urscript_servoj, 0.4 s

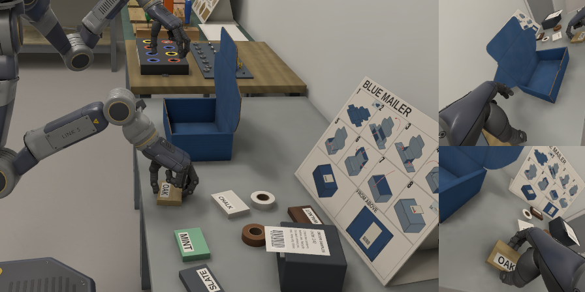R joints 90 8 -81 116 3 -80 8, 435 -277 20, 0 0 -100, 97 -23 0, 49, tips 15 10 124, 24 74 125, 6 75 125, -9 40 61, -21 40 55. L joints 42 47 -31 102 55 -101 -20, 501 224 193, 6 -6 -100, -78 62 -8, 82, tips 15 2 124, 23 -95 126, 6 -95 125, -10 -40 66, -21 -39 59. Torso joints 552. Base. Camera 255 -1266 649, 25 86 -45, 97 -24 7
servoj([1.5685, 0.1309, -1.4164, 2.0224, 0.0584, -1.3950, 0.1334]) # right
rq_move(124) # right
set_thumb([0.015, 0.010, 0.124]) # right
set_index([0.024, 0.074, 0.125]) # right
set_middle([0.006, 0.075, 0.125]) # right
set_ring([-0.009, 0.040, 0.061]) # right
set_little([-0.021, 0.040, 0.055]) # right
servoj([0.7319, 0.8131, -0.5421, 1.7849, 0.9624, -1.7591, -0.3420]) # left
rq_move(37) # left
set_thumb([0.015, 0.002, 0.124]) # left
set_index([0.023, -0.095, 0.126]) # left
set_middle([0.006, -0.095, 0.125]) # left
set_ring([-0.010, -0.040, 0.066]) # left
set_little([-0.021, -0.039, 0.059]) # left
set_torso([0.552])
set_base([0.000, 0.000, 0.0000])

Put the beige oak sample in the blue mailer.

servoj([1.4894, 0.2026, -1.3703, 2.0465, 0.0957, -1.4398, 0.1970]) # right
rq_move(162) # right
set_thumb([0.016, 0.035, 0.121]) # right
set_index([0.023, 0.061, 0.123]) # right
set_middle([0.005, 0.063, 0.122]) # right
set_ring([-0.009, 0.041, 0.057]) # right
set_little([-0.021, 0.040, 0.053]) # right
set_ring([-0.010, -0.041, 0.065]) # left
set_base([0.000, 0.000, -0.0001])
